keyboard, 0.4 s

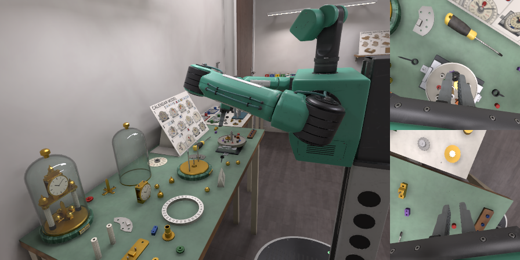R 248 429 1441, 0 100 0, 100 0 9, 18. L 112 389 1163, -23 97 2, 9 0 100, 11. Base. Camera 1383, -2 34 94, 100 7 0

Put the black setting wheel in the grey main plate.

L> d56 f31 w36 q1 x11
